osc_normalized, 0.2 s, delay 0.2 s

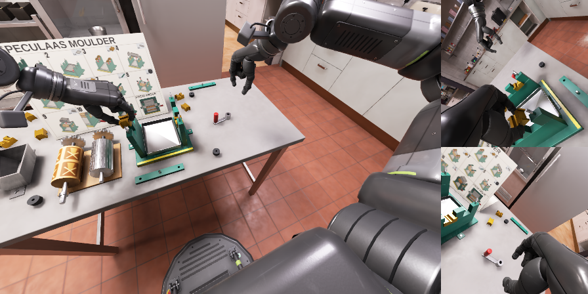R 507 -278 1012, 0 -1 -100, 99 16 0, 22, tips 15 21 124, 15 73 125, 7 44 74, -10 40 66, -21 39 59. L 538 77 956, 20 -14 -97, 0 99 -14, 10, tips 16 -30 124, 16 -65 125, 7 -45 63, -10 -43 56, -22 -41 51. Base. Camera 141 -34 1266, 53 -29 -80, -40 -91 6

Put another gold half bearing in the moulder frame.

[0.000, 0.000, 0.000, 0.000, 0.000, 0.000, 0.54, 0.000, 0.000, 0.000, 0.000, 0.000, 0.000, 0.000, 0.000, 0.000, 0.000, 0.000, 0.000, 0.000, 0.000, 0.000, -0.001, 0.004, -0.021, 0.000, 0.000, 0.000, 1.00, 0.000, 0.000, 0.000, 0.000, 0.000, 0.000, 0.000, 0.000, 0.000, 0.000, 0.000, 0.000, 0.000, 0.000, 0.000, 0.000, 0.000, 0.000]
